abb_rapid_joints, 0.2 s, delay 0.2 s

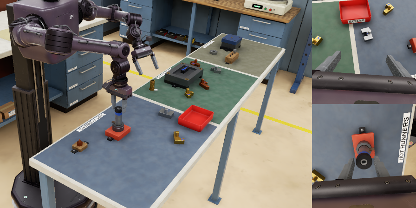R joints 104 29 -114 101 -71 9 82, 471 -113 142, 0 0 -100, -98 20 0, 46. L joints 22 74 -22 130 -63 -24 -78, 478 234 200, 57 -24 -79, -40 -92 0, 110. Torso joints 803. Base. Camera 1049 -1357 964, -27 83 -50, 93 35 8
T_ROB_R: MoveAbsJ [104.5,29.1,-113.7,101.1,-71.1,9.0,82.3], vmax, fine, tool0;
T_ROB_R: g_MoveTo 46.0;
T_ROB_L: MoveAbsJ [21.8,73.8,-21.7,130.4,-62.5,-23.5,-77.8], vmax, fine, tool0;
T_ROB_L: g_MoveTo 110.0;
Set_torso [802.9];
Set_base [0.0,0.0,0.0];

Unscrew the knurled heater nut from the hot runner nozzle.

T_ROB_R: MoveAbsJ [105.1,28.8,-114.4,101.3,-70.7,9.4,128.9], vmax, fine, tool0;
T_ROB_L: MoveAbsJ [21.9,73.9,-21.6,130.5,-62.7,-23.4,-77.6], vmax, fine, tool0;
Set_torso [802.1];
Set_base [0.0,0.2,0.0];
